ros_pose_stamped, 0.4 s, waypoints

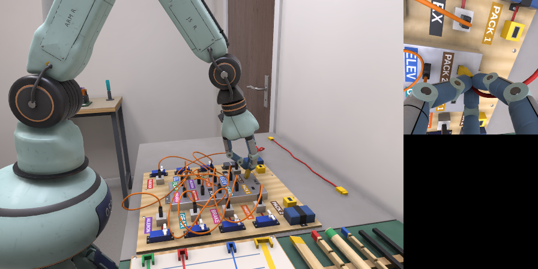R 445 -51 68, 24 2 -97, 93 -30 23, 2, tips 0 -7 147, 9 5 148, -9 6 147. Base. Camera 227 -670 367, 15 94 -31, 99 -17 -4
pose: {position: {x: 0.4453, y: -0.0515, z: 0.0682}, orientation: {x: 0.800, y: 0.588, z: 0.102, w: 0.066}}
gripper: {position: 0.0024}
thumb: {thumb_x: 0.0000, thumb_y: -0.0071, thumb_z: 0.1466}
index: {index_x: 0.0085, index_y: 0.0051, index_z: 0.1477}
middle: {middle_x: -0.0086, middle_y: 0.0060, middle_z: 0.1472}
base: {forward: 0.0000, left: 0.0000, turn_left: 0.000}

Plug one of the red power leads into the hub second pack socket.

pose: {position: {x: 0.4405, y: -0.0497, z: 0.0661}, orientation: {x: 0.806, y: 0.592, z: 0.018, w: 0.011}}
gripper: {position: 0.0002}
thumb: {thumb_x: 0.0000, thumb_y: -0.0095, thumb_z: 0.1475}
index: {index_x: 0.0067, index_y: 0.0036, index_z: 0.1469}
middle: {middle_x: -0.0068, middle_y: 0.0041, middle_z: 0.1462}
base: {forward: -0.0001, left: 0.0001, turn_left: 0.000}
